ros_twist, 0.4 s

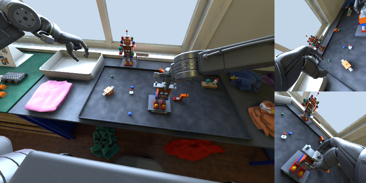R 466 -75 193, -1 2 -100, 100 4 -1, 37, tips 12 15 104, 20 64 105, 5 64 105, -8 34 51, -18 33 46. L 499 320 281, 0 0 -100, -87 50 0, 30, tips 13 -18 104, 20 -60 105, 5 -61 105, -9 -34 55, -18 -33 49. Base. Camera 128 12 553, 61 8 -79, 14 -99 0

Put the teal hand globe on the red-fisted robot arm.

right_twist: {linear: {x: 0.017, y: -0.026, z: 0.058}, angular: {x: 0.00, y: 0.00, z: 0.02}}
right_gripper: {position: 0.037}
right_thumb: {thumb_x: 0.000, thumb_y: 0.000, thumb_z: 0.000}
right_index: {index_x: 0.000, index_y: 0.003, index_z: 0.000}
right_middle: {middle_x: 0.000, middle_y: 0.000, middle_z: 0.000}
right_ring: {ring_x: 0.000, ring_y: 0.000, ring_z: 0.004}
right_little: {little_x: 0.000, little_y: 0.000, little_z: 0.000}
left_twist: {linear: {x: 0.000, y: 0.000, z: 0.000}, angular: {x: 0.00, y: 0.00, z: 0.00}}
left_gripper: {position: 0.030}
left_thumb: {thumb_x: 0.000, thumb_y: 0.000, thumb_z: 0.000}
left_index: {index_x: 0.000, index_y: 0.000, index_z: 0.000}
left_middle: {middle_x: 0.000, middle_y: 0.000, middle_z: 0.000}
left_ring: {ring_x: 0.000, ring_y: 0.000, ring_z: 0.000}
left_little: {little_x: 0.000, little_y: 0.000, little_z: 0.000}
cmd_vel: {linear: {x: 0.000, y: 0.000}, angular: {z: 0.000}}
